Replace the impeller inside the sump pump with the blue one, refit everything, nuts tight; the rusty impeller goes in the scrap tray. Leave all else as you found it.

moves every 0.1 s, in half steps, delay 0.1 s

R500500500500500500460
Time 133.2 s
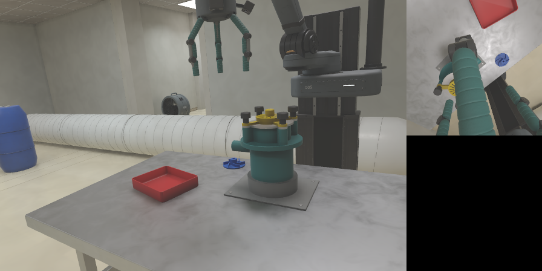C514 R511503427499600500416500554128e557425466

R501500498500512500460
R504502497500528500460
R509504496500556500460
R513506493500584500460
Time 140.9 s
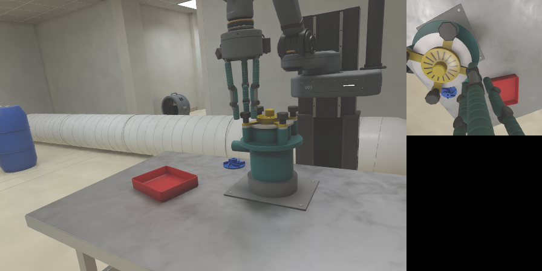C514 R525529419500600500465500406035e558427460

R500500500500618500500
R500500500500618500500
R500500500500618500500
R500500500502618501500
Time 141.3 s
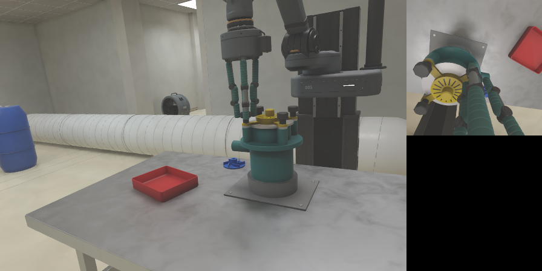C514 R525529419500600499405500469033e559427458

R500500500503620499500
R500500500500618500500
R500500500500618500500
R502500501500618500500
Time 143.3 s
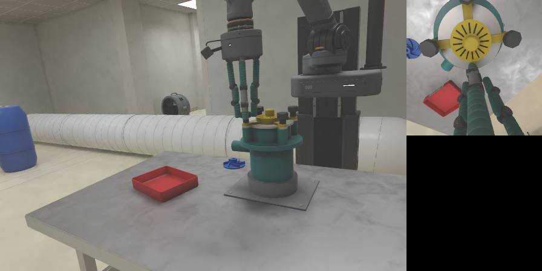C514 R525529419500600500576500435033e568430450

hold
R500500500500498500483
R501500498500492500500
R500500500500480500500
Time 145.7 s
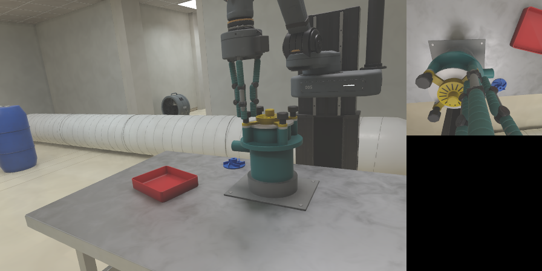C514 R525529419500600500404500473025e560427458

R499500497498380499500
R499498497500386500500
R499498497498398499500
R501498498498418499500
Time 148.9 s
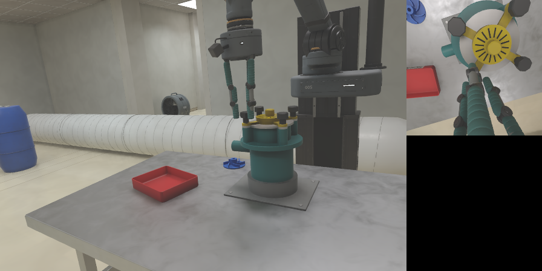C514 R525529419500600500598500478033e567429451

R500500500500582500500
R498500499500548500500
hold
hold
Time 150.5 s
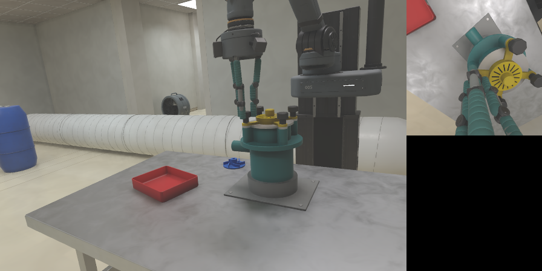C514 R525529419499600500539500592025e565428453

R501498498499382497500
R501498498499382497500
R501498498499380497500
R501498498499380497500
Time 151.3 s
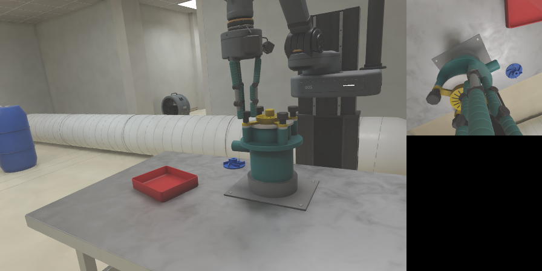C514 R525529419499600500401499517025e561427457

R500498500501382498500
R500498500501382498500
R500498500501382498500
R500498500500384500500
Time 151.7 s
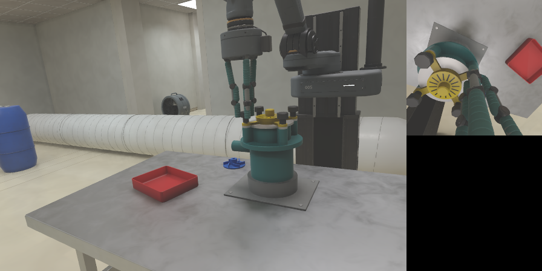C514 R525529419500600500425500434025e559427459

R500498500500400500500
R500498500500420500500
R500498500500452500500
hold
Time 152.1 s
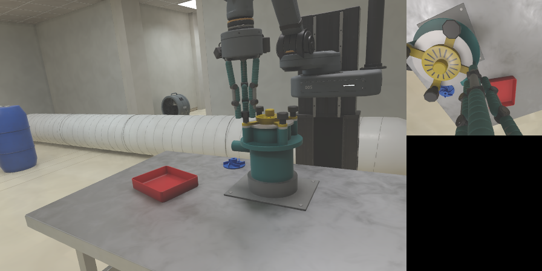C514 R525529419499600500484500401025e557427460

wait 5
R499496502
hold
hold
R500496500500506500510
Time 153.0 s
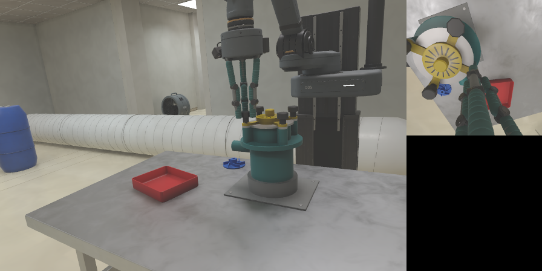C514 R525529419499600500487500401025e557427460

R500496500500520500508
R500496500500560500500
R502502501501598498500
R503502499501614498500
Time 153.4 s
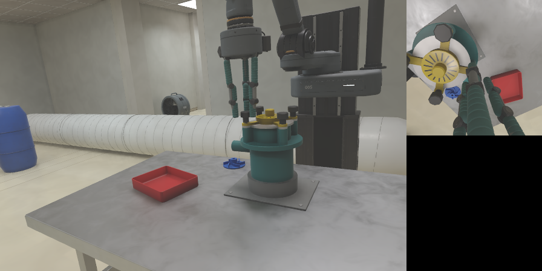C514 R525528419500600500456500410035e558427460

R500502500500618500500
R500500500502618501500
R502500501502618501500
R500500500500618500500e515498487
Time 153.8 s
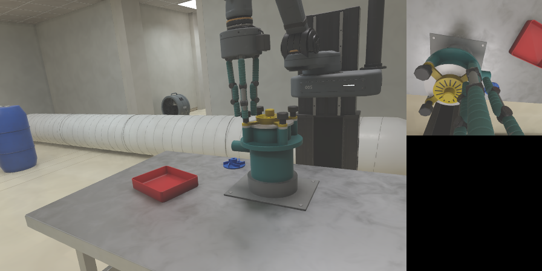C514 R525528419500600500403500477033e559427458

R500500500500618500500
R503500499502618501500
R500500500502618501500
R499500502502618501500
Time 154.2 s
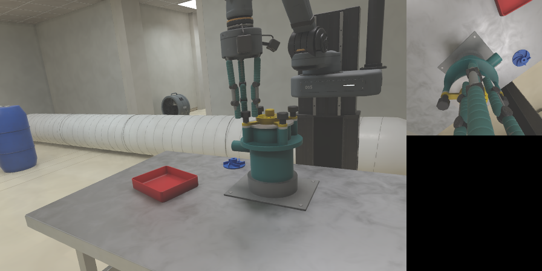C514 R525528419500600500422500562033e562427456

R500500500502618501500
R501500498502618501500
R500500500499618502500
R500500500499618502500
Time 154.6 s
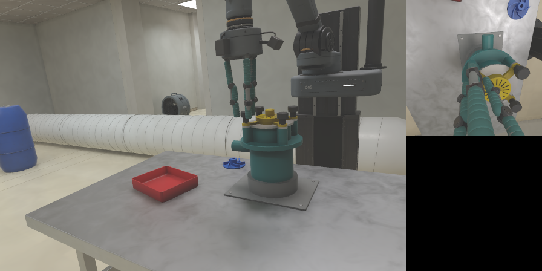C514 R525528419500600500500500600033e563428454

R500498500502618501500
R500500500502620501500
R500500500502618501500
R500500500500618500500
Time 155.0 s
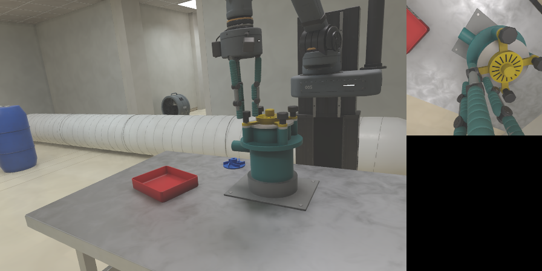C514 R525528419500600500578500562033e566428452

R500500500500618500500
R500500500502618501500
R500500500502616501500
R500500500502600501500
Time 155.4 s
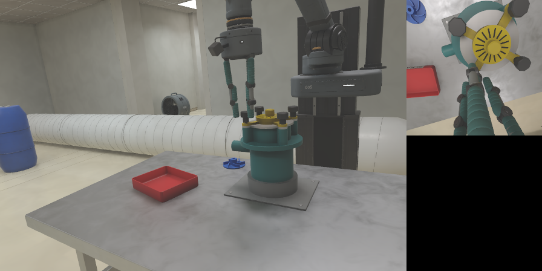C514 R525528419500600500598500478033e567429451

R500500500500580500500
R500500500500546500500
hold
hold
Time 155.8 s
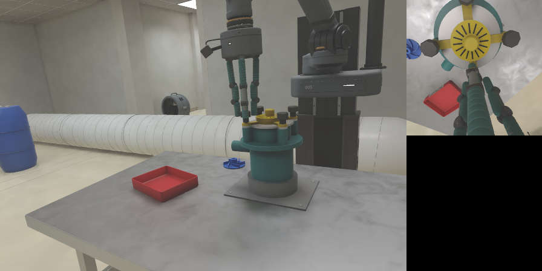C514 R525528419500600500576500435033e568430451

hold
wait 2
R500502500
hold
hold
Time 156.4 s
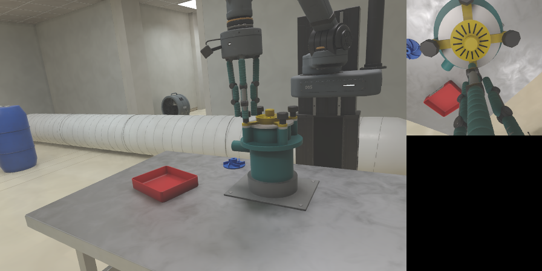C514 R525528419500600500576500435033e568430450

hold
R500500500500494500483
R500500500500480500500
R500500500500442500500
R500500500500402500500
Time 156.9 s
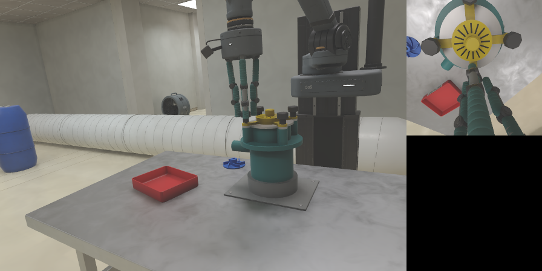C514 R525529419500600500580500440029e568430450

R503500499500384500500
R503500499498382499500
R503500499498382499500
R503500499498382499500
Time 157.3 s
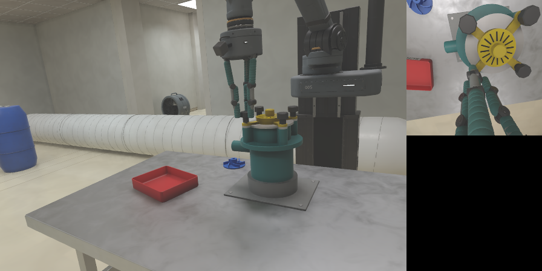C514 R525529419500600500599500516025e567429451

R502498501498380499500
R502498501498380499500
R502498501499382497500
R502498501499382497500
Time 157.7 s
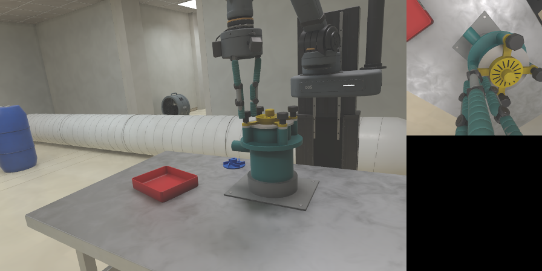C514 R525529419499600500548500588025e565428453

R502498501498382499500
R500498500498382499500
R500498500501382498500
R500498500501380498500
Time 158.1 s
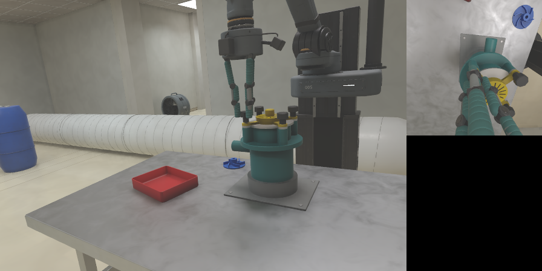C514 R525528419499600500462500593025e563427455

R500498500499382497500
R500498500498382499500
R500498500498382499500
R500498500501382498500
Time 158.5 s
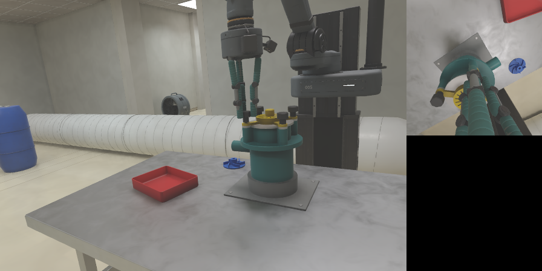C514 R525528419499600500404500528025e561427457

R498498499500380500500
R498498499498382499500
R498498499500382500500
R498498499500384500500
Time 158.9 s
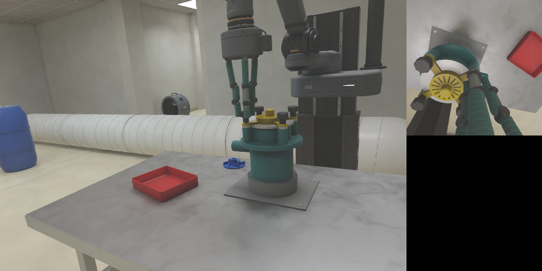C514 R525528419500600500418500442025e559427458

R498498499499398497500
R498498499500420500500
R499498497500454500500
hold
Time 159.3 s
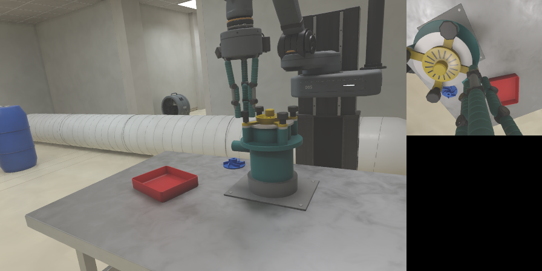C514 R525528419500600500480500402025e558427460

hold
hold
R500498500500506500510
R500498500500520500508
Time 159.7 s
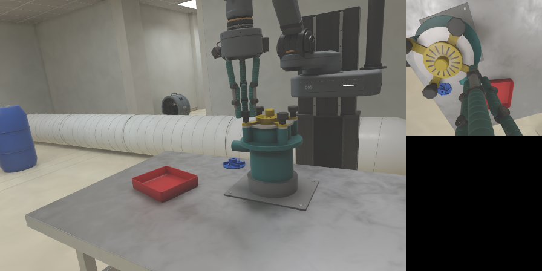C514 R525528419500600500487500401025e557427460

R500498500500560500500
R500500500500600500500
R500502500500616500500
R502502501502618501500
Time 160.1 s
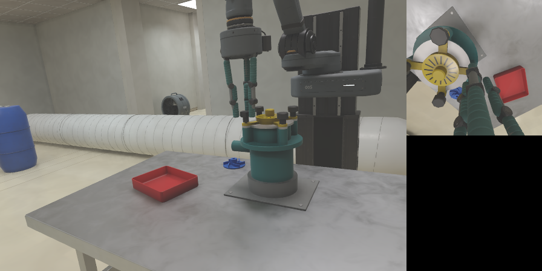C514 R525528419500600500447500415033e558427459

R502500501502618501500
R500500500500618500500
R500500500500618500500
R500500500500618500500
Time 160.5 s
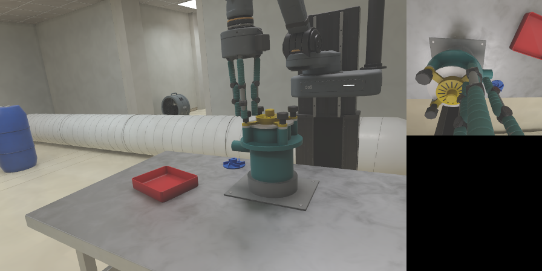C514 R525528419500600500401500488033e560427458

R501500498502618501500
R500500500502620501500
R500500500500620500500
R500500500500618500500
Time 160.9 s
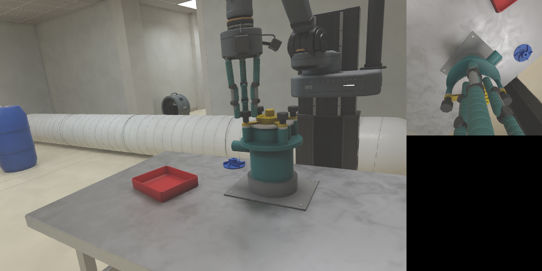C514 R525528419500600500429500570033e562427456

R500500500502618501500
R500500500502618501500
R500500500502618501500
R500500500500618500500
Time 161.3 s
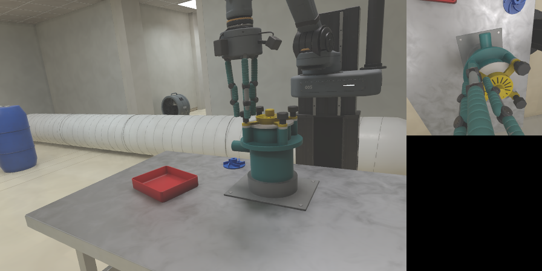C514 R525528419500600500511500599033e564427454

R500500500501618503500
R500500500502618501500
R500500500502620501500
R500500500502618501500
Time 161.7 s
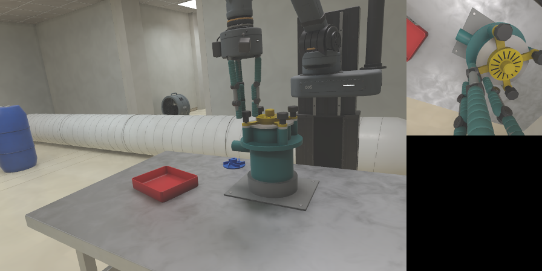C514 R525528419500600500584500554033e566428452

R500500500502618501500
R500500500500616500500
R500500500500602500500
R500500500502584501500
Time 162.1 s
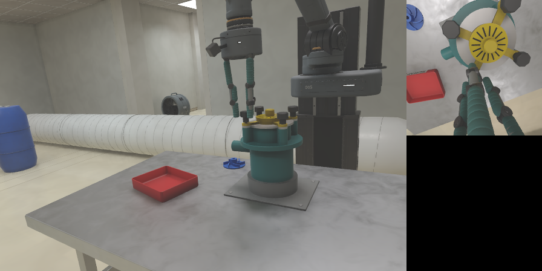C514 R525528419500600500595499468033e567429451

R500500500502548501500
hold
hold
R500500500500494500483
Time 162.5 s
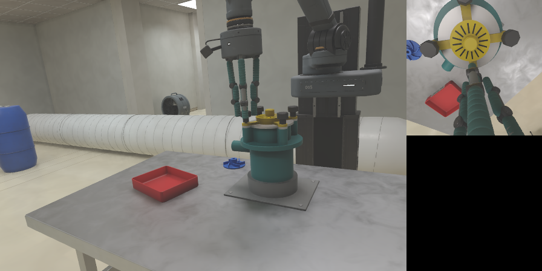C514 R525528419500600500575500434033e568430451

R501500498500480500500
R501500498500440500500
R502500501500402500500
R502500501498386499500
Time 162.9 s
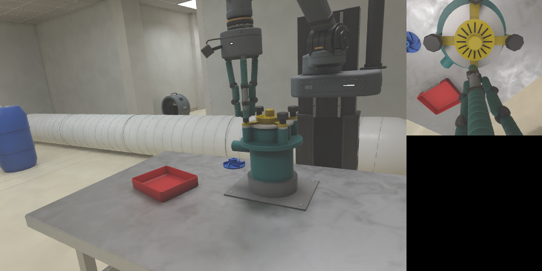C514 R525528419500600500587500451026e568430451

R502500501498382499500
R502500501498380499500
R500498500498380499500
R500498500498382499500
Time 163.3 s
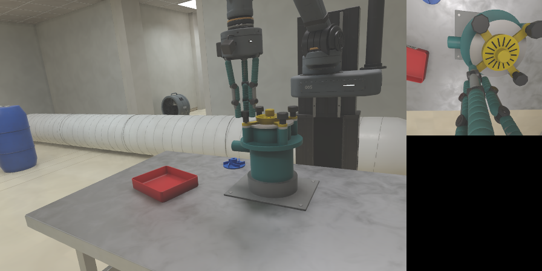C514 R525528419500600500593500537025e566428452

R500498500498382499500
R500498500498382499500
R500498500498382499500
R500498500499382497500
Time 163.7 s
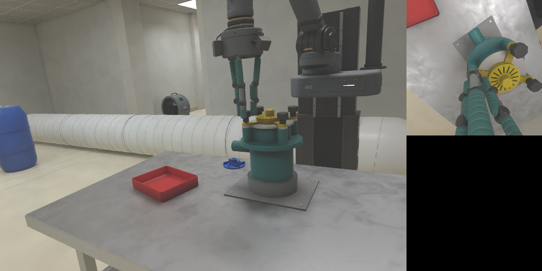C514 R525528419499600500529500596025e565427454

R500498500499382497500
R500498500499382497500
R500498500498382499500
R500498500499382497500
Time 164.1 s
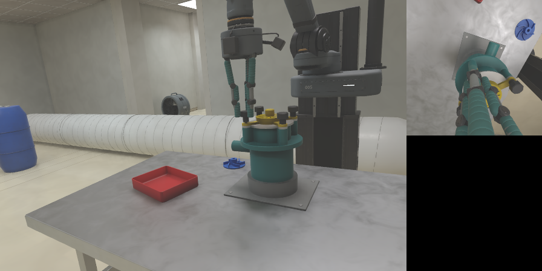C514 R525528419499600500444500583025e563427455

R500498500501382498500
R500498500498380499500
R500498500498380499500
R501498498500382500500
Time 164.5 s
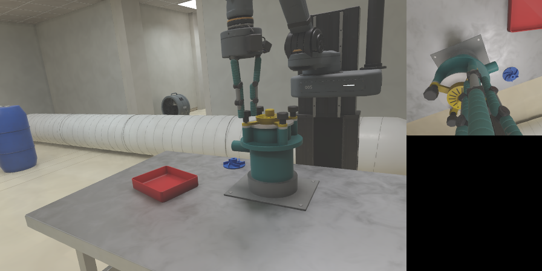C514 R525528419500600500400500507025e560426458

R501498498501382498500
R500498500499382497500
R500498500498384499500
R500498500500398500500
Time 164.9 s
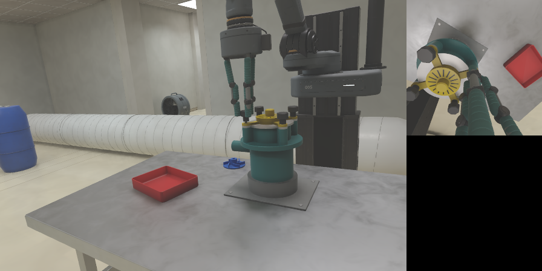C514 R525528419500600500432500426025e558427459

R502496501500420500500
R500498500500454500500
hold
R500500500500498500500
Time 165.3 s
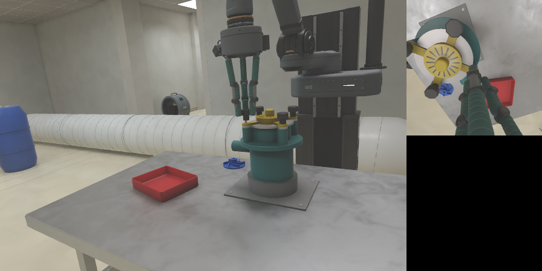C514 R525527419500600500485500401025e557427461

hold
R500498500500502500500
R500488500500510500500
R502472496500522500500
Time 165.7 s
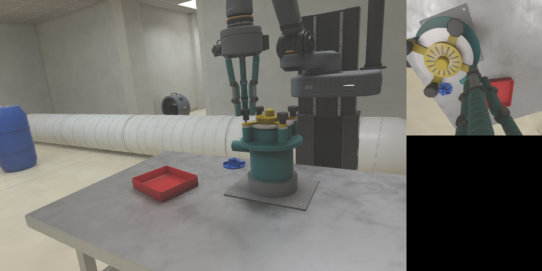C514 R525527419500600500485500401025e558427461

R512454486500540500500
R524442470500556500500
R543452445502566501500
R561472423503572499500
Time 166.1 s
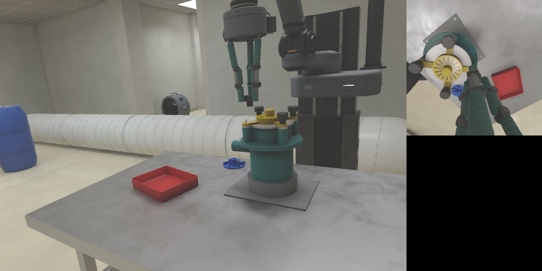C514 R529516414500600499452499412025e561425461

R570502410502574501500
R571524406500574500500
R569544411499574502500
R563560418497574501500
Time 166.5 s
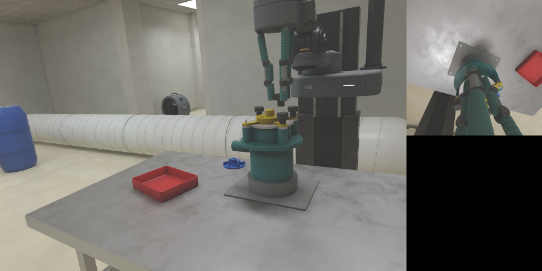C514 R544518395500600501413501451025e569428447

R557576426497574501500
R552586432497574501500
R543596441497574501500
R537604452497574501500
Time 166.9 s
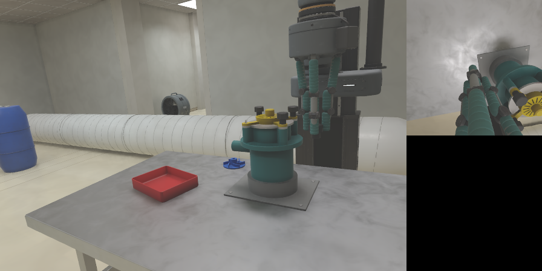C514 R556535379500600501400500505025e575437431

R529612461497574501500
R522616469497574501500
R515616478497574501500
R509612487497574501500
